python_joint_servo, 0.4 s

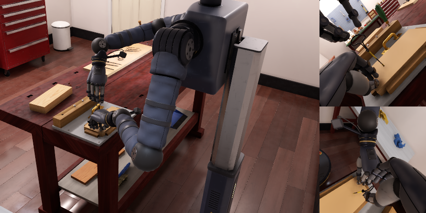R joints 68 15 -87 78 103 -64 -64, 456 55 157, -1 -1 -100, -47 88 -1, 29, tips 15 25 125, 21 69 125, 4 69 126, -13 69 122, -28 71 110. L joints -6 30 -41 108 -22 -33 48, 432 99 37, 36 -13 -92, -87 32 -38, 1, tips 15 -39 124, 21 -55 126, 4 -55 125, -12 -56 122, -28 -58 109. Torso joints 915. Base. Camera -295 1071 848, 36 -79 -50, -89 -46 7
right.servo_j([1.179, 0.268, -1.524, 1.365, 1.790, -1.116, -1.117])
right.gripper.move(0.029)
right.move_thumb(0.015, 0.025, 0.125)
right.move_index(0.021, 0.069, 0.125)
right.move_middle(0.004, 0.069, 0.126)
right.move_ring(-0.013, 0.069, 0.122)
right.move_little(-0.028, 0.071, 0.110)
left.servo_j([-0.109, 0.530, -0.707, 1.893, -0.386, -0.574, 0.845])
left.gripper.move(0.001)
left.move_thumb(0.015, -0.039, 0.124)
left.move_index(0.021, -0.055, 0.126)
left.move_middle(0.004, -0.055, 0.125)
left.move_ring(-0.012, -0.056, 0.122)
left.move_little(-0.028, -0.058, 0.109)
torso.move(0.915)
base.move(0.000, 0.000, 0.000)

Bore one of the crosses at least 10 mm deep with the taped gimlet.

right.servo_j([1.241, -0.044, -1.573, 0.887, 1.886, -1.659, -2.032])
right.move_middle(0.005, 0.069, 0.126)
right.move_ring(-0.012, 0.070, 0.121)
right.move_little(-0.028, 0.072, 0.110)
left.servo_j([-0.111, 0.525, -0.709, 1.872, -0.390, -0.565, 0.848])
left.gripper.move(0.018)
left.move_thumb(0.014, -0.023, 0.127)
left.move_index(0.021, -0.055, 0.125)
